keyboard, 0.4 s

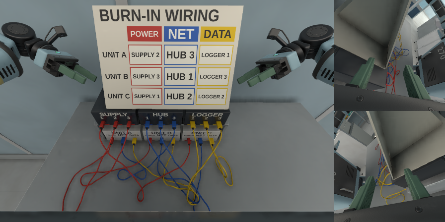R 258 270 374, -84 47 -27, 1 51 86, 56. L -258 265 382, 84 46 -28, -1 -50 -87, 56. Base. Head 0 48. Camera 547, 0 74 67, 100 0 0

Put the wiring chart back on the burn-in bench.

R> a34 L> d34 s1
